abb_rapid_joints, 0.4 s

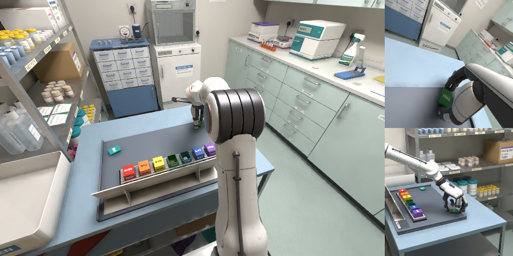R joints 12 26 91 -35 36 31, 744 -174 33, -1 0 -100, 84 -55 0, 63, tips 21 24 177, 33 108 178, 9 108 178, -14 57 94, -30 55 84. Torso joints 395. Base. Camera 22 126 632, 72 -27 -64, -34 -94 0
MoveAbsJ [11.9,25.8,91.0,-34.8,35.8,30.6], vmax, fine, tool0;
g_MoveTo 62.6;
Set_thumb [21.3,24.3,176.7];
Set_index [33.4,108.3,177.7];
Set_middle [9.5,108.2,177.5];
Set_ring [-13.7,57.4,93.7];
Set_little [-30.4,55.3,84.4];
Set_torso [394.6];
Set_base [0.0,0.0,0.0];

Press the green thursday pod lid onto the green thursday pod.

MoveAbsJ [11.9,26.0,91.2,-35.2,35.3,31.2], vmax, fine, tool0;
g_MoveTo 56.6;
Set_thumb [21.3,30.3,176.7];
Set_index [33.4,103.3,177.7];
Set_middle [8.5,103.2,177.5];
Set_ring [-13.7,57.5,93.9];
Set_little [-30.2,55.3,84.4];
Set_base [-0.1,0.0,0.0];
